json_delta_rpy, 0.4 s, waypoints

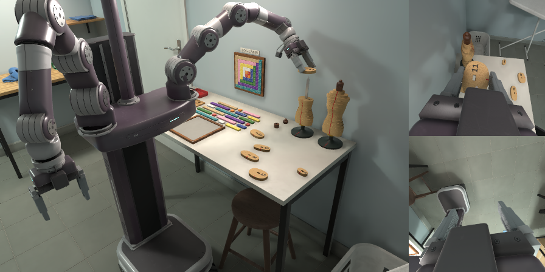R 306 -400 1006, 0 0 -100, 0 -100 0, 94. L 330 681 1107, 69 -8 -72, -11 -99 0, 58. Base. Camera 1003 -499 1514, -67 56 -49, 67 74 -6

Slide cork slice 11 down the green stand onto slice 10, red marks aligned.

{"right": {"position": {"x": 0.3, "y": 0.6, "z": 0.2}, "rotation": {"roll": -0.1, "pitch": -0.1, "yaw": 0.0}}, "left": {"position": {"x": -7.2, "y": 28.9, "z": 3.2}, "rotation": {"roll": 0.9, "pitch": 1.7, "yaw": 0.6}, "grip": 0.51}, "base": {"forward": 0.1, "left": 0.0, "turn_left": 0.0}}
